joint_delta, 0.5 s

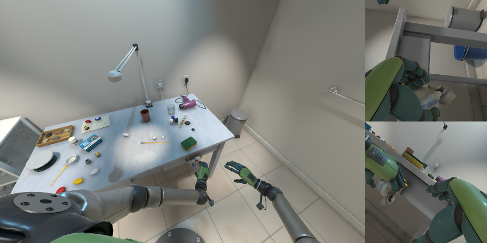R joints 26 22 -37 43 136 -61 -120, 548 -124 700, 26 64 -72, 27 67 69, 96, tips 15 -12 123, 21 106 124, 4 106 125, -13 107 122, -28 104 102. L joints 22 9 -74 61 -53 -64 66, 526 68 643, 52 54 -66, -85 43 -31, 47, tips 15 -15 124, 21 -77 125, 4 -78 125, -13 -78 121, -27 -80 109. Camera 127 31 1457, 68 28 -68, 38 -93 0

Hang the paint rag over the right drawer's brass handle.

Rt500500500i500500500m500500500r500500500 L476511504598507444435501t500500500i500500500m500500501r500500500l500500499
